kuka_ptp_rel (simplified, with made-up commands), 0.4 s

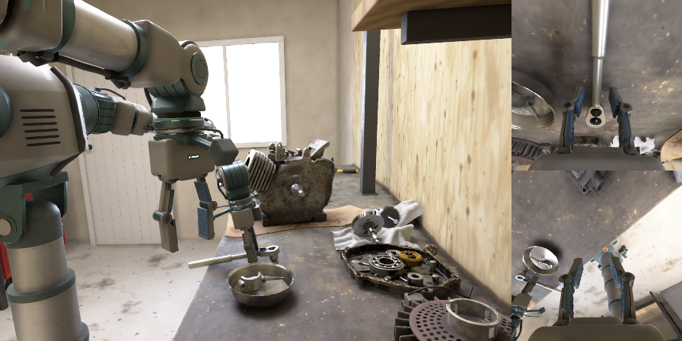R joints 109 48 -106 123 -80 82 -67, 387 -178 244, -1 -1 -100, -65 -76 1, 47. L joints 71 53 -98 115 -122 70 -111, 430 226 34, 18 1 -98, 0 100 1, 42. Torso joints 464. Base. Camera 523 -597 404, -9 98 -17, 100 8 -5

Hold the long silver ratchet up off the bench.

L: PTP_REL {A1 -0.02, A2 -0.15, A3 0.01, A4 -0.24, A5 0.28, A6 0.07, A7 -0.14}
L: GRIP(5.4)
